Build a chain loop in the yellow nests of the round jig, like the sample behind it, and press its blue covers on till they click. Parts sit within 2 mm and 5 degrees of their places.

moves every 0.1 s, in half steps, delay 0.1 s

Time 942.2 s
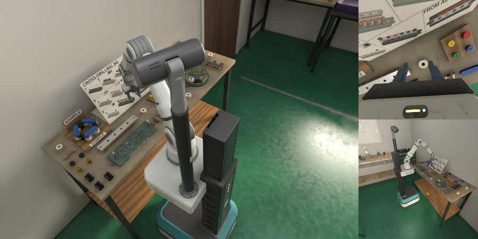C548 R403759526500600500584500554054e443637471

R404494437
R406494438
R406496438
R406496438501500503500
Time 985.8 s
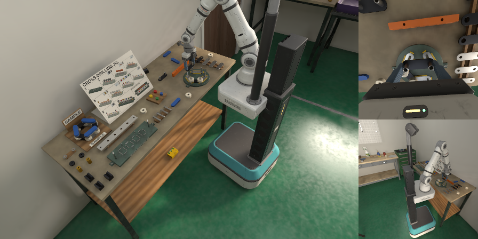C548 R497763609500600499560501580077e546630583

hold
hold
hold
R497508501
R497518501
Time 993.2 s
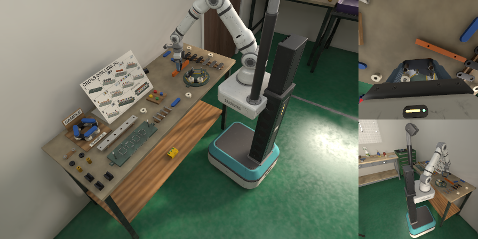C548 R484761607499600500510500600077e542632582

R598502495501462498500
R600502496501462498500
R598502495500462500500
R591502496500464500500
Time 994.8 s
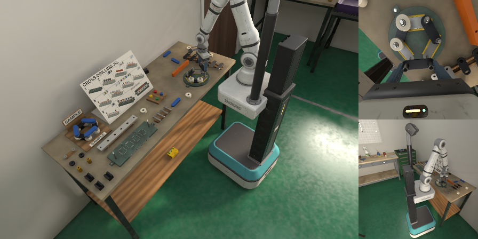C548 R520763606500600499462500592077e558624581

R502520501
R500516500
R501514498
R500510500
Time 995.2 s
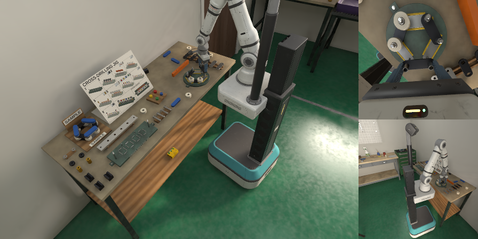C548 R520768606500600500461500592077e555626583

R500506500
hold
hold
hold
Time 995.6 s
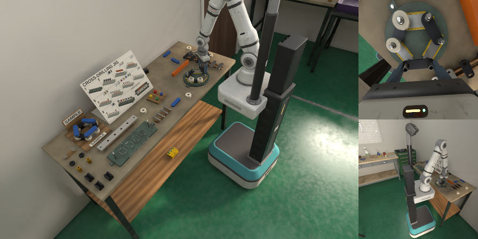C548 R520769606500600500461500592077e554626583

R500512500
R500526500
R500534500
R501532498
R501526498
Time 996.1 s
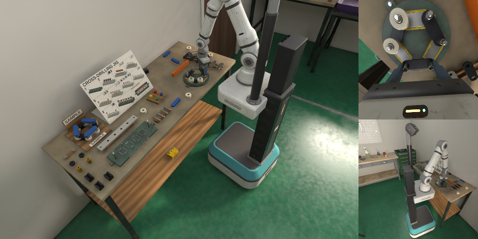C548 R520774606500600500461500592077e549629587

R500520500500500500510
R500512500
hold
hold
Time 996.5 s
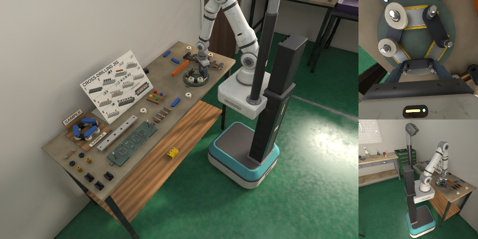C548 R520778606500600500461500592087e547631589

hold
hold
R500466500
R499434506500500500467
R494426535500502500500
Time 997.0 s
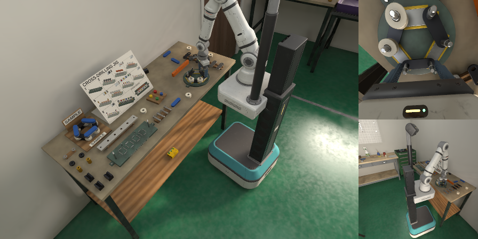C548 R520771606500600500461500592087e552627585

R484446568
R473472596500504500500
R471492608500504500500
R471502613500504500500
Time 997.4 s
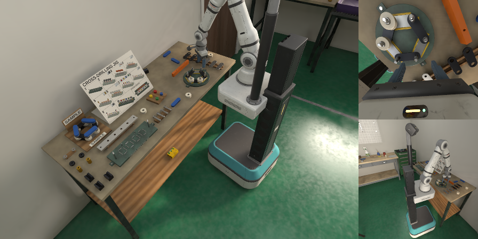C548 R516764623499600500463500593055e555628590

R472504616500504500500
R470502615500504500500
R470502615503504499500
R470502615503504499500
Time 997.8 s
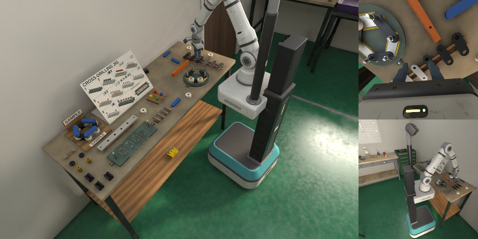C548 R510764644500600499465501594054e551635603

R470504615502504501500
R471502613502504501500
R471502613500504500500
R471502613500504500500
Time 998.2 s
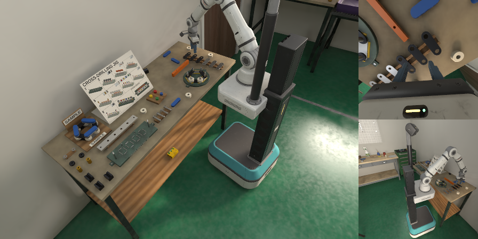C548 R504765668500600500468500595054e547646615

R471504613502506501500
R473512605
R476518591
R483524563
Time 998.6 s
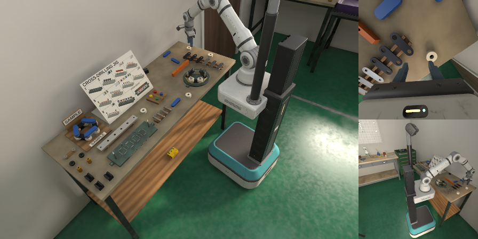C548 R498767692500600500471500596054e544660627

R491524536502502501500
R497518512
R498510504
R500504500
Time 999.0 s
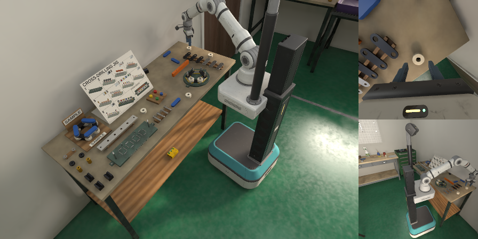C548 R497771697500600500471500596054e543666631

hold
R501500498
hold
hold
R500518500
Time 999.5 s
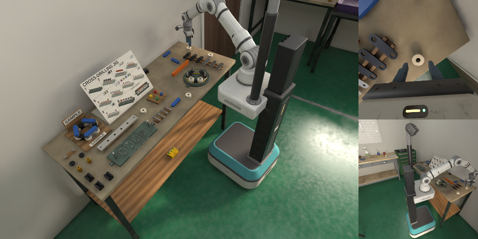C548 R497772697499600500471500596054e543666630

R500536500
R498546499
R498538499
R501530498
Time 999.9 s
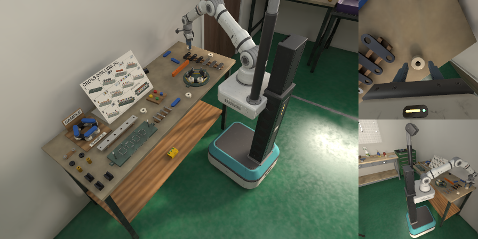C548 R496779697500600500471500596054e541670632

R500522500
R500512500
hold
hold
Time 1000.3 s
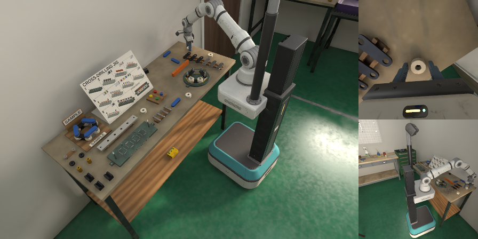C548 R496782697499600500471500596054e541672633

R500498500500500500476
hold
hold
R503500499
hold
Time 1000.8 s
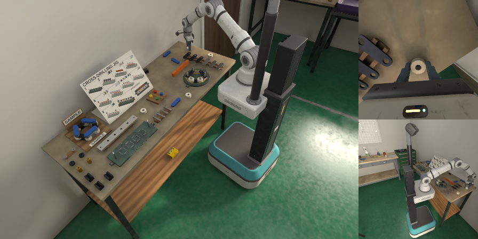C548 R496782697499600500471500596039e541672633

hold
hold
hold
R500470500
R499438497
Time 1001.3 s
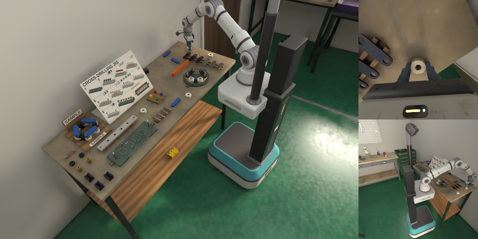C548 R497781697500600500471500596038e541671633

R501408489500498500500
R502404474
R504424446498496499500
R506452416498492499500
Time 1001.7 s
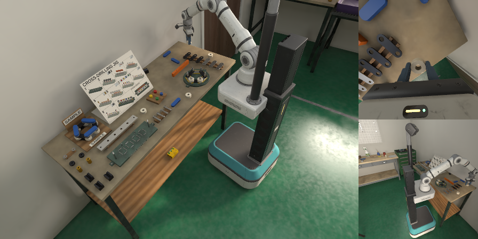C548 R497762689500600500469500595038e544658625

R506480396500490500500
R506494392500490500500
R507502390498490499500
R506504392498490499500
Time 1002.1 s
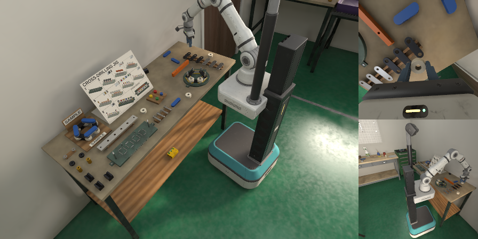C548 R499761667500600500462500593038e546645613

R507504390500490500500
R507502390500490500500
R507502390498490499500
R506504392498490499500
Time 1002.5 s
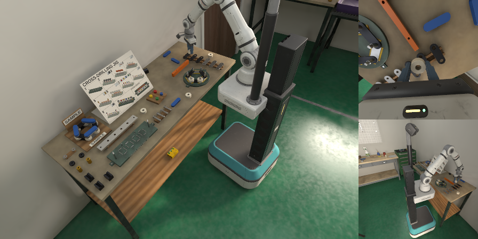C548 R500762647500600501457499590038e547637601

R507504390499490502500
R506502392499490502500
R507502399498490499500
R507502412498492499500
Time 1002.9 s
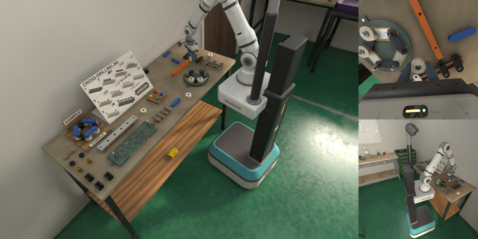C548 R501762625499600500450499587038e549631590

R504502437498494499500
R502502461500496500500
R500504482
R501508494
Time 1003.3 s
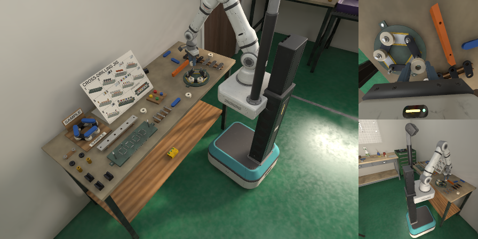C548 R502763615500600500448499585038e549629586

hold
hold
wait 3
R498514499
R496528498499500502500
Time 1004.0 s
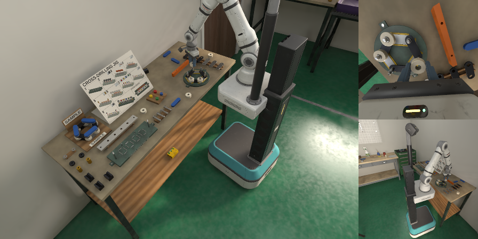C548 R502764615500600500448500585038e548630586

R496536498
R498530499
R500522500
R500516500
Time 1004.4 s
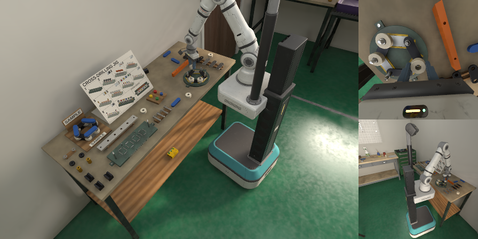C548 R501770615499600500448500585038e544633589

R500518500
R500524500
R500524500
R500520500
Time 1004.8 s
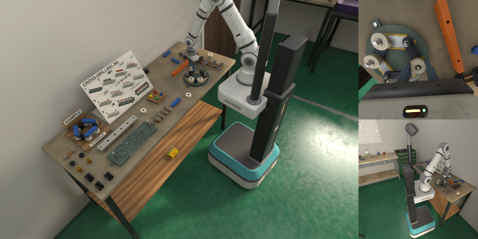C548 R501775615499600500448500585038e541636591

hold
R500504500
hold
R500500500
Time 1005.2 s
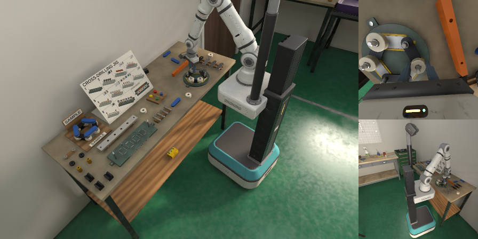C548 R501777615499600500448500585038e540636591

R500500500500500500511
hold
hold
hold
hold
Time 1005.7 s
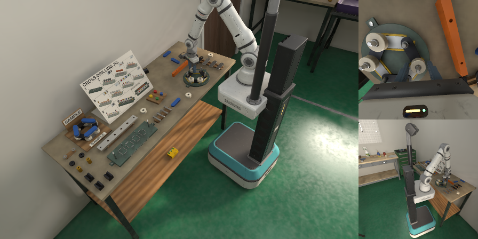C548 R501777615499600500448500585049e540636591

hold
R500468500
R497438496500500500505
R479430474500498500500
R456448449500496500500
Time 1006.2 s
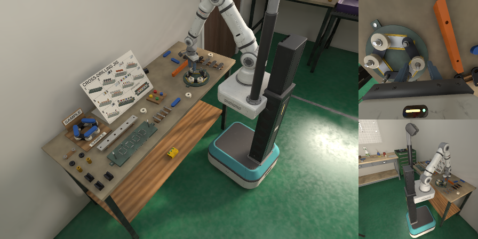C548 R501769614499600500448499585049e545631587

R434474430500494500500
R427490422500492500500
R425500416498492499500
R423502416498494499500
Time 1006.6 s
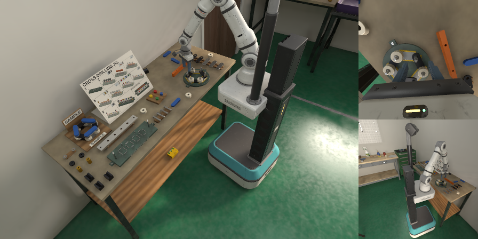C548 R486764598499600500443500582054e540632578

R423504416500494500500
R422502417500492500500
R422502417499492502500
R422502417499494502500
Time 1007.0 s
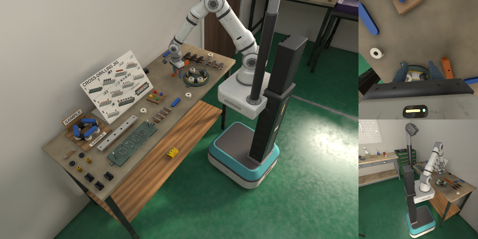C548 R470764580500600500439500579054e531636570

R423502416499494502500
R423502416500492500500
R422502417498492499500
R424502418498494499500
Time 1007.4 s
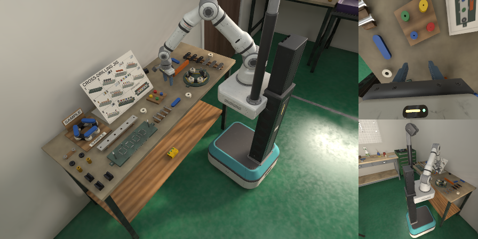C548 R454765563500600500435500576054e522643561

R425500416499494502500
R423500416499492502500
R423502416499492502500
R422504417500494500500
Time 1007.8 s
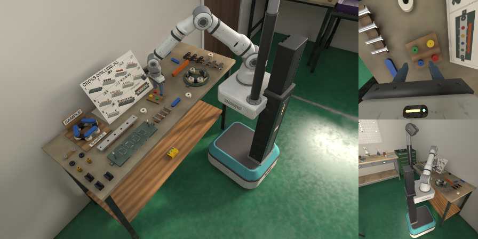C548 R440765548500600500432500573054e514653552

R424502418500494500500
R424502418499494502500
R432510424499494502500
R442520436
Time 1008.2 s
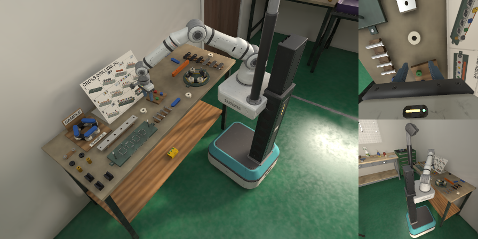C548 R424766531500600500429500570054e505667544

R459524456500496500500
R476522477
R491516491499500502500
R498512499
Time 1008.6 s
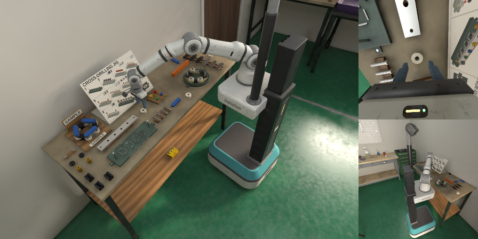C548 R417770523500600500427500568054e501676540

R500506500
hold
hold
hold
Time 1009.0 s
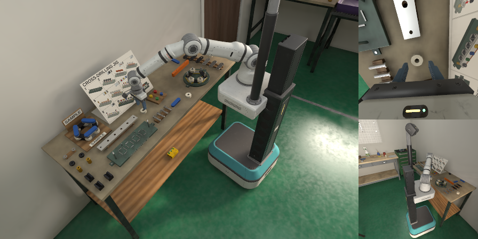C548 R417772522500600500427500569054e501676540

R503518499
R506536496
R506544496
R504540497
R500532500
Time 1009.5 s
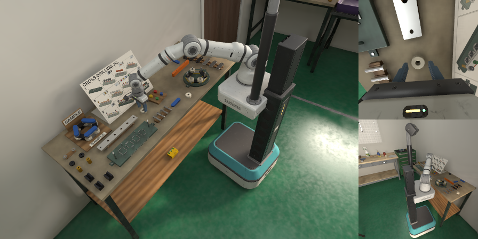C548 R418778522500600500427500569054e500680540

R500522500
R500512500
hold
hold
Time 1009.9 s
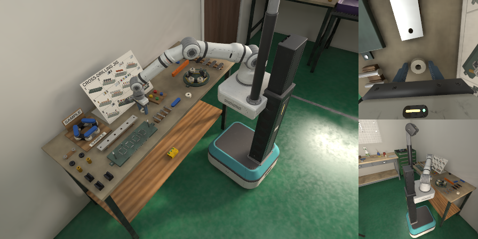C548 R418783522500600500427500569054e499682539

R500498500500500500476
hold
hold
hold
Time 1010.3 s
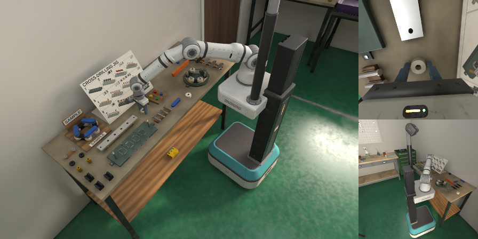C548 R418783522500600500427500569039e499682539

hold
hold
hold
R500500500500500500490
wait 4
R500468500
R502434501
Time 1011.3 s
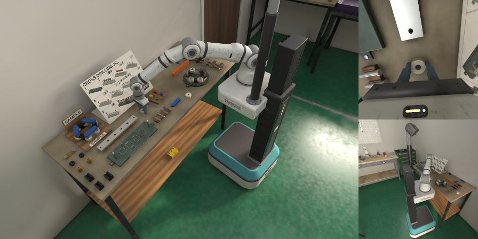C548 R418782522500600500427500569038e499681539

R509404509
R521402521
R542426545
R563458567
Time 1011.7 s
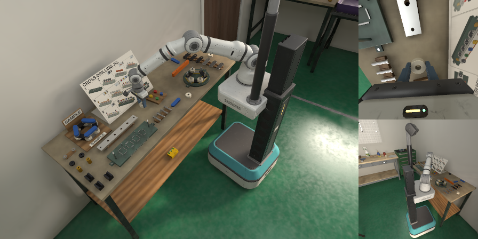C548 R420764525499600500427500569038e506666543

R575484579
R577494584
R578502583
R578502583
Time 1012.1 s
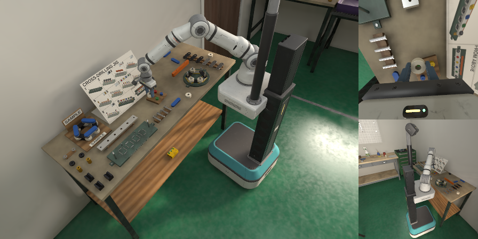C548 R438761543499600500427500569038e515651551

R578502583
R577502584
R577502584
R578502583
